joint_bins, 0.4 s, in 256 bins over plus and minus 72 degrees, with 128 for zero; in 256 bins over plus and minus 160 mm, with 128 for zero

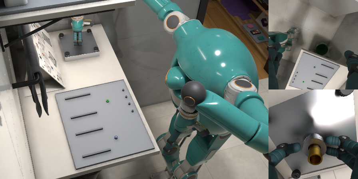R joints 56 101 -62 85 -75 72 111, 392 -587 49, 0 0 -100, 38 92 0, 44, tips 0 -32 129, 12 30 131, -12 29 131. L joints 112 96 -64 115 -58 109 66, 339 320 319, -1 0 -100, 96 26 -1, 126, tips 0 75 145, 12 -74 147, -12 -74 147. Torso joints 468. Base. Camera 848 885 1350, -33 -59 -74, -90 42 6

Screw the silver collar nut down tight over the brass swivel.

127 127 130 127 127 130 38 89 128 128 128 128 128 128 128 128 128 128 128 128 128 128 128 128 255 128 128 128 128 128 128 128 128 128 128 128 128 128
